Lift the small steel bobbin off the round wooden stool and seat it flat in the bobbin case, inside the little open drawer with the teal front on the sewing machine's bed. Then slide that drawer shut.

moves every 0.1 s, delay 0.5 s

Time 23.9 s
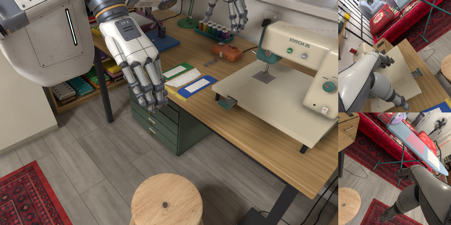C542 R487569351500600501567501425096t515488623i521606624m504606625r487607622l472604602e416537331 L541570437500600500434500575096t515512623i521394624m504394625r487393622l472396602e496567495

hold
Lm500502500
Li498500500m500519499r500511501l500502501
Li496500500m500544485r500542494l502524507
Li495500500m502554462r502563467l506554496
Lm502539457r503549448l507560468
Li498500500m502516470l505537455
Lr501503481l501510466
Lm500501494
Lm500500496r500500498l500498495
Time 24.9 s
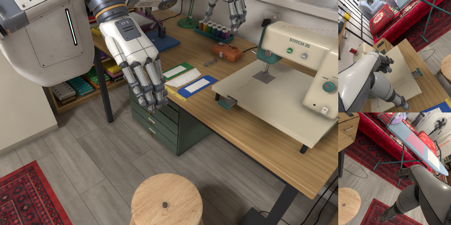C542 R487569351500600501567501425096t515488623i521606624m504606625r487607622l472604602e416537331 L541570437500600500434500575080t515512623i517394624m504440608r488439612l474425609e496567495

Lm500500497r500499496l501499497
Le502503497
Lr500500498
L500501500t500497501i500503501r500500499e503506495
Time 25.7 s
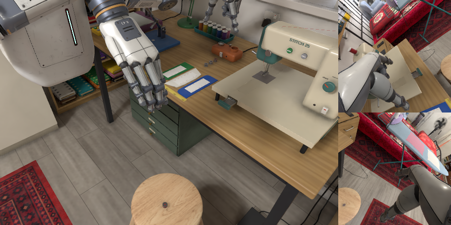C542 R487569351500600501567501425096t515488623i521606624m504606625r487607622l472604602e416537331 L541570437500600500434500576072t515512623i515394624m506456574r490460567l479461560e496568495

L481541471t500490490i501513483
L480541471t501488483i501511486
L480540471t501490486i500503493
L481540471t500496492i500502498
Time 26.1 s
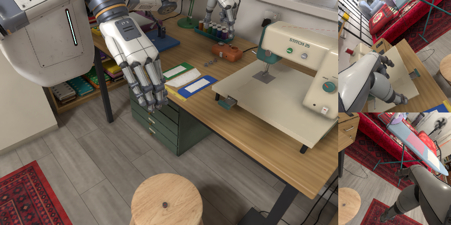C542 R487569351500600501567501425096t515488623i521606624m504606625r487607622l472604602e416537331 L538576434500600500434500575055t515501625i515406625m506456574r490460566l479461560e496571493

L481542471t500497497
L482540472t499498501i501506498m500500499r500500499l500500499e508490497
L483539473500500499500t500499500i500501500m500501500
L485537477t500499499m500501500e512498489
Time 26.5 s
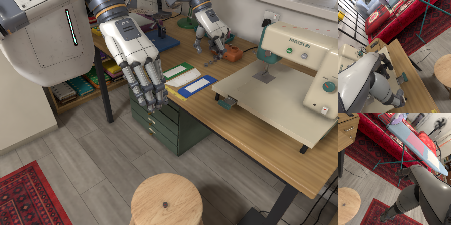C542 R487569351500600501567501425096t515488623i521606624m504606625r487607622l472604602e416537331 L529595420500600500434499575030t517485609i516423608m506456574r490460566l479461560e492577494

L486537478m500500501e504523484
L485540476m500499500r500500501l500500501
L483543475
L483544475
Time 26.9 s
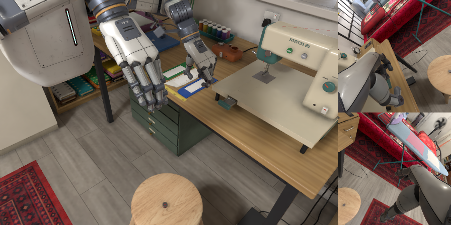C542 R487569351500600501567501425096t515488623i521606624m504606625r487607622l472604602e416537331 L522611409499600501434499575026t516482607i517426607m506456574r490460566l479461559e494575494

L483546476
L484546477500501499500
L484547478
L485547479
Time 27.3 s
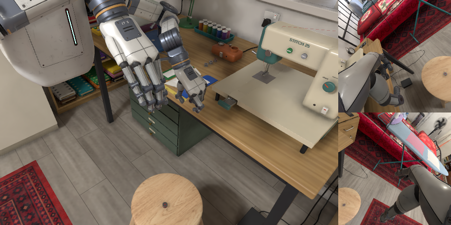C542 R487569351500600501567501425096t515488623i521606624m504606625r487607622l472604602e416537331 L515628399500600500434500575026t516482606i516425608m506456574r490460566l479461560e497582486

L486547480
L487547481
L487547482
L487548482
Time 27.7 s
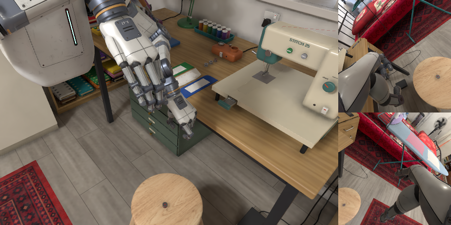C542 R487569351500600501567501425096t515488623i521606624m504606625r487607622l472604602e416537331 L508648388500600501434500575026t516482606i516425608m506456574r490460567l479461560e490599476

L488547482
L489545483499500500500
L490540485
L493531489
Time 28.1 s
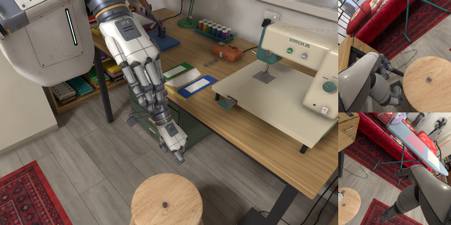C542 R487569351500600501567501425096t515488623i521606624m504606625r487607622l472604602e416537331 L502668379500600501434500575026t516482606i516425608m506456574r490460567l479461560e480610466

L496519493
L498509498
L500502500500500500500
hold
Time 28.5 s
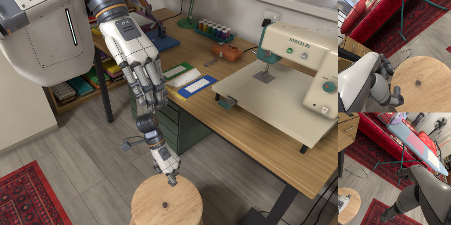C542 R487569351500600501567501425096t515488623i521606624m504606625r487607622l472604602e416537331 L496689371500600500434500575026t516482606i516425608m506456574r490460567l479461560e472616454

hold
hold
hold
R500504500e500504500 L500504500e503503501
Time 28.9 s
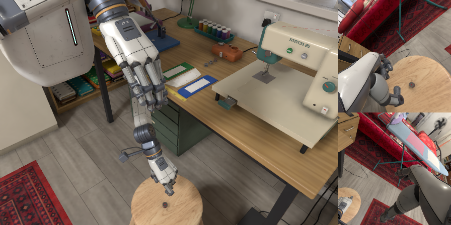C542 R487569351500600501567501425096t515488623i521606624m504606625r487607622l472604602e416537331 L495696368500600500434500575026t516482606i516425608m506456574r490460567l479461560e468618447

R500511500e500511500 L500511500e503511501
R500519500e500519500 L500519500e501518500
R500525500e500523499 L500525500e499521498
R500525500e500523499 L500525500e499521497
R500523500e500522500 L500523500e499521499
R500521500e500521500 L500520500e500521500
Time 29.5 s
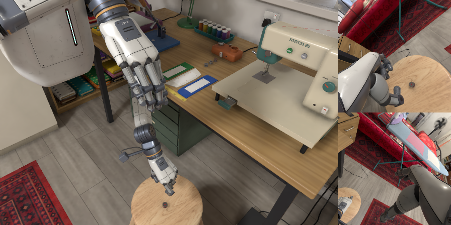C542 R487570351500600501567501425096t515488623i521606624m504606625r487607622l472604602e416538331 L495696368500600500434500575026t516482606i516425608m506456574r490460567l479461560e469618447

R500520500e500520500 L500520500e500521500
R500521500e500520500 L500521501e500521500
R500517500e500519500 L500517500e501520502
R500510500e500514501 L500510500e502517504
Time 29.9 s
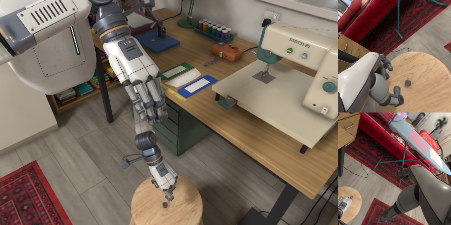C542 R487581351500600501567501425096t515488623i521606624m504606625r487607622l472604602e416549330 L495707368500600500434500575026t516482606i516425608m506456574r490460567l479461560e469629446

L500503500
hold
hold
hold
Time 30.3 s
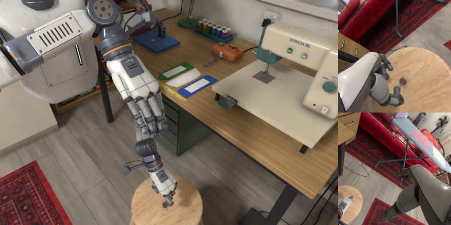C542 R487589351500600501567501425096t515488623i521606624m504606625r487607622l472604602e416556330 L495715368500600500434500575026t516482606i516425608m506456574r490460567l479461560e469635446

hold
L502508500t500499500i500502499r500500499l500500499
L504517500t500492499i501509497m500500498r500500498l500500498
L505521499t500498500i500503499m500501500r500500499l500500499
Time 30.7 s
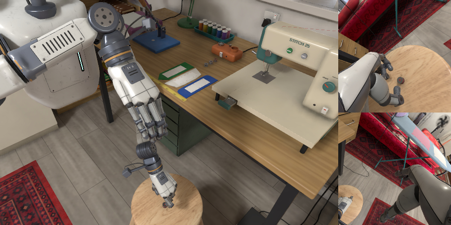C542 R487591351500600501567501425096t515488623i521606624m504606625r487607622l472604602e416559331 L495718368500600500434500575026t516482606i516425608m506456574r490460567l479461560e469640447

L505520499t501491498i501508498m500500498r500500498l500500499
L503516500t500502501i499497502m500500501r500500501l500500501
L502510500
L501505500
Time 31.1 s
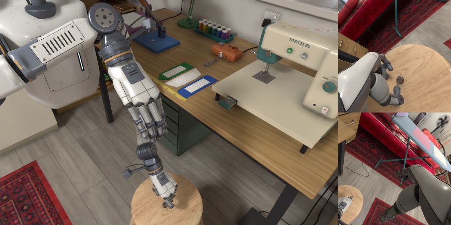C542 R487591351500600501567501425096t515488623i521606624m504606625r487607622l472604602e416559331 L496721368500600500434500575022t516479606i517428606m506456574r490460566l479461559e469640445

hold
hold
hold
L500501500
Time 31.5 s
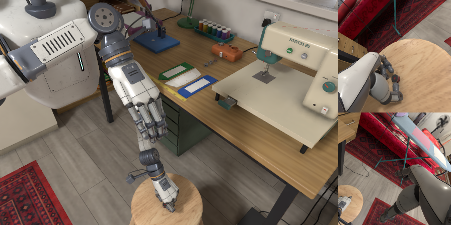C542 R487591351500600501567501425096t515488623i521606624m504606625r487607622l472604602e416559331 L497728368500600500434500575019t516477606i517429607m506456574r490460566l478461559e468639439

L500503500
L501504500
L501504500
L500504500
L499504500
L499499500
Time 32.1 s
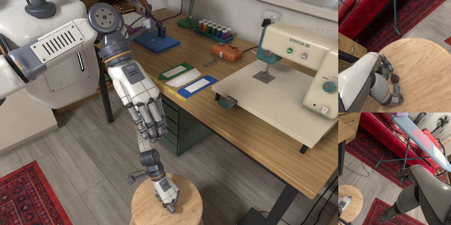C542 R487591351500600501567501425096t515488623i521606624m504606625r487607622l472604602e416559331 L497729368500600500434500575022t516479607i517428608m506456574r490460566l478461559e468639438

L499499501i500499501
hold
hold
hold
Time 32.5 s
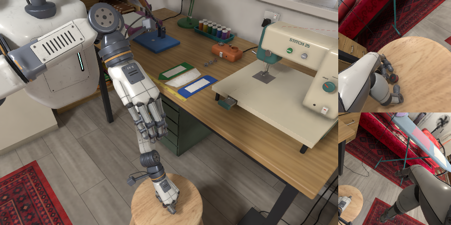C542 R487591351500600501567501425096t515488623i521606624m504606625r487607622l472604602e416559331 L497730368500600500434500575022t516479606i517428607m506456574r490460566l478461559e467639436

hold
L500498500t501495500i500505500
L500496499
L500497499i501505500
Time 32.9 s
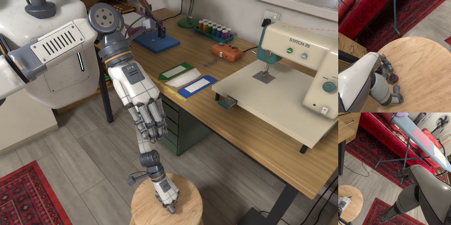C542 R487591351500600501567501425096t515488623i521606624m504606625r487607622l472604602e416559331 L497730368500600500434500575022t516479607i517428608m506456574r490460566l478461559e467639437

Li501505500
L500500500500500499500t500499500i500505500
Lt500498500i500505500
Lt500497500i500505500
Lt501496500i501505500
Lt501496500i501505500
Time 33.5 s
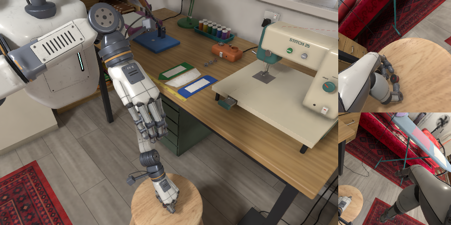C542 R487591351500600501567501425096t515488623i521606624m504606625r487607622l472604602e416559331 L497729368500600500434500575015t517474607i517433608m506456574r490460566l478461559e468639438

Lt500500499i500502499
Lt500498498i501504497m500500498r500500498l501500499
Lt500496497i501505496m500500497r500500497l501500497
Lm500500497
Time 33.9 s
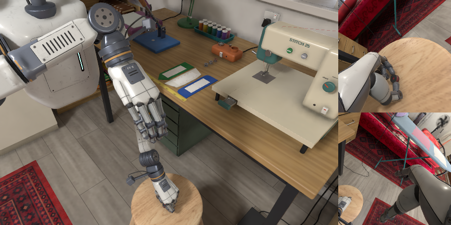C542 R487591351500600501567501425096t515488623i521606624m504606625r487607622l472604602e416559331 L497729368501600500434500575009t517472607i518439608m506456574r490460566l478461559e467639438

Lt500496498i501506497m500500497r500500497l501500497
L500498500t499497499m500500497r500500497
L500491500m500500497r500500497l500500498
L500482500
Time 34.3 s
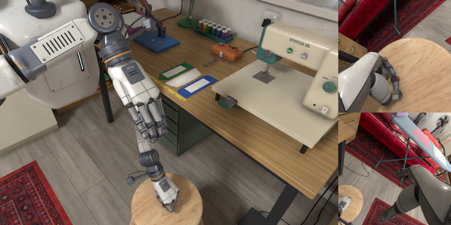C542 R487591351500600501567501425096t515488623i521606624m504606625r487607622l472604602e416559331 L497729368501600500434500575007t518471606i518440608m506456573r490460565l479461559e467639438

L501470501i501507497m500500497r500500497l500500498
L503461503
L506454506m500500497l500499498
L509453509m500500497r499499498
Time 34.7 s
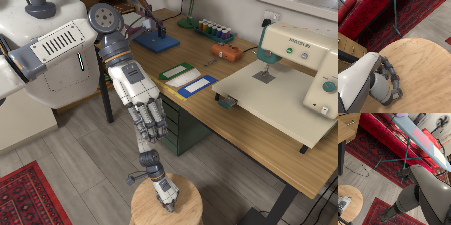C542 R487591351500600501567501425096t515488623i521606624m504606625r487607622l472604602e416559331 L497728368501600500434500575006t518469606i518439608m506456569r491460561l479461555e468640440

L512450511e521490524
L513450511m500499499r500499499l500499499e522488520
L513451511501499501500e520488517
L513451511r500498499l500499499e519487514
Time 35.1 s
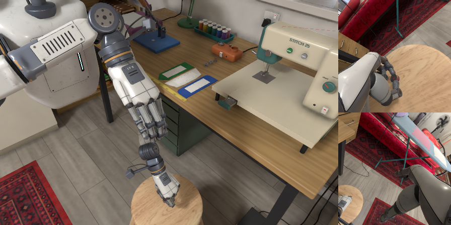C542 R487591351500600501567501425096t515488623i521606624m504606625r487607622l472604602e416559331 L498714369501600500434501575006t518469606i518439609m506456566r491460558l479460553e471639450

L514450511e520486512
L513451510
L514450510
L514449511
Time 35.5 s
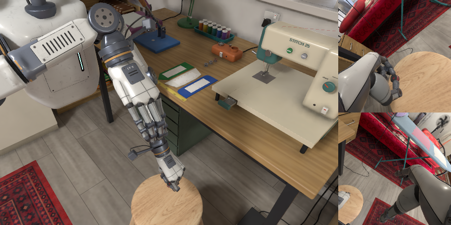C542 R487591351500600501567501425096t515488623i521606624m504606625r487607622l472604602e416559331 L503692373501600500434501575007t518469607i518439609m506456563r490459557l478459552e480634460

L513450511
L514450511500499500500
L514450511
L515451512
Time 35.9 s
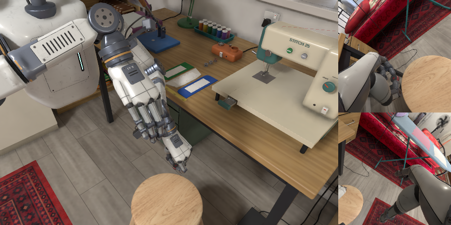C542 R487591351500600501567501425096t515488623i521606624m504606625r487607622l472604602e416559331 L507673377500600500434500575007t518469607i518439609m506455563r490458556l478458551e486630464

L519455516
L524458520
L529466525500500501500
L533476529
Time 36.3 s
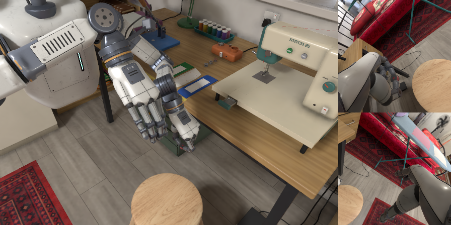C542 R487591351500600501567501425096t515488623i521606624m504606625r487607622l472604602e416559331 L514649383501600500434500575007t518469607i518439609m506455563r490458556l478458551e496621466

L536487532
L539494535
L539501535
L539505535
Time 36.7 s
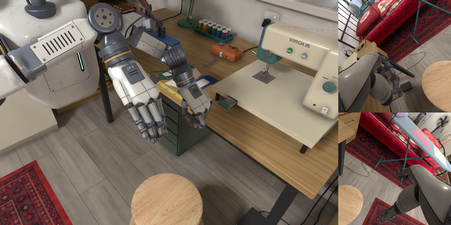C542 R487591351500600501567501425096t515488623i521606624m504606625r487607622l472604602e416559331 L523630391501600500434500575007t518469607i518439609m506455563r490458556l478458551e502611470

L536506532
L531505528
L524504522
L517503515
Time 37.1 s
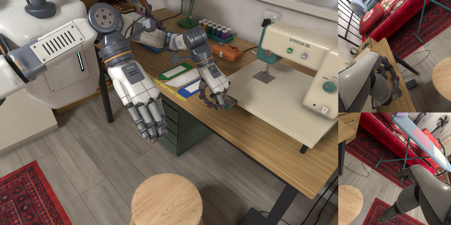C542 R487591351500600501567501425096t515488623i521606624m504606625r487607622l472604602e416559331 L538625405500600500434500575007t518469607i518439609m506455563r490458556l478458551e500605481

L508502507
L503500502
hold
L500500500
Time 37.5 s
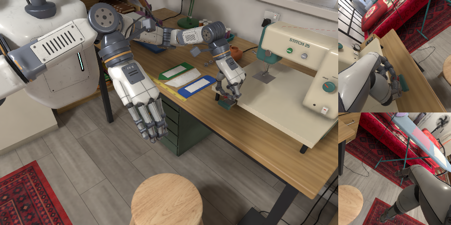C542 R487591351500600501567501425096t515488623i521606624m504606625r487607622l472604602e416559331 L552626417500600500434500575007t518469607i518439609m506455563r490458556l478458551e499605484

L500501500
L498506500
L496513500
L497516499
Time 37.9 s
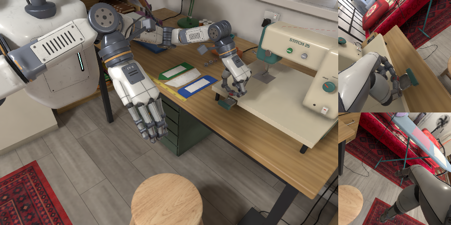C542 R487591351500600501567501425096t515488623i521606624m504606625r487607622l472604602e416559331 L556627421500600500434500575007t518469607i518439609m506455563r490458556l478458551e499604484

L498516499t498498499i501508496r499499500
L499513500
L499509500
hold
L500501500
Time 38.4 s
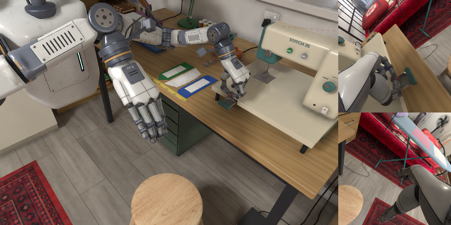C542 R487591351500600501567501425096t515488623i521606624m504606625r487607622l472604602e416559331 L555631421500600500434500575007t518469607i518439609m506455563r490458556l478458551e497607484

hold
hold
L500501500
L501502500
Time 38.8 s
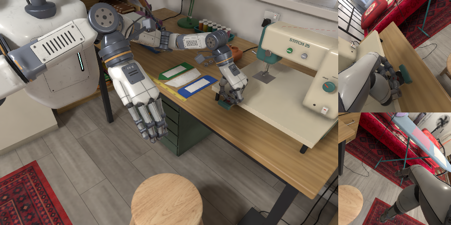C542 R487591351500600501567501425096t515488623i521606624m504606625r487607622l472604602e416559331 L555635420500600500434500575007t517469607i518439609m506455563r489457556l478458551e496609484

L501503500
hold
L500503500
L500503500
L500500500
hold
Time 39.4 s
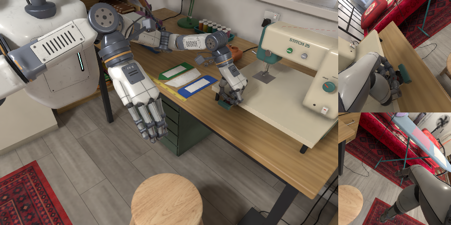C542 R487591351500600501567501425096t515488623i521606624m504606625r487607622l472604602e416559331 L555636420500600500434500575007t517469607i518439609m506455563r489457556l478458551e495609484

hold
hold
hold
hold
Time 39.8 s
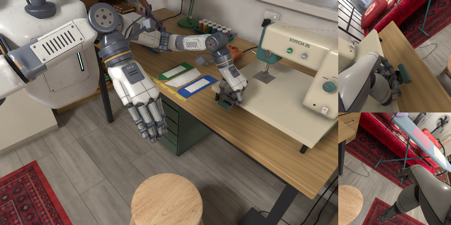C542 R487591351500600501567501425096t515488623i521606624m504606625r487607622l472604602e416559331 L555637420501600500434501575007t517469607i518439609m506455563r489457556l478458551e495609484

Li501507496
Lt500499499i501503498
Lt500501500i500499500
Lt500503501i500497500
Lt499505501i499496500
Lt500508499i499491499m500501504r500501502l500501501
Lt500505499i499493499m500500506r500500504l501502505
Lt500501499m500500506r500501504l500501504
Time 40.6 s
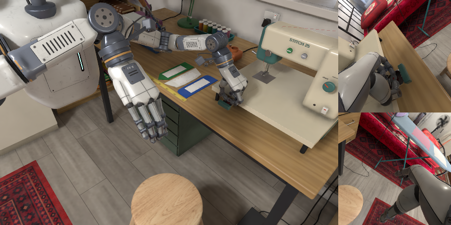C542 R487591351500600501567501425096t515488623i521606624m504606625r487607622l472604602e416559331 L555637420500600500434500575008t517469607i518439609m506455563r489457556l478458551e495609484

Li500499500m500500506r501503504l500501502
Li500501500m500501505r501503504l501502503
Lr500501505
Lm500500502
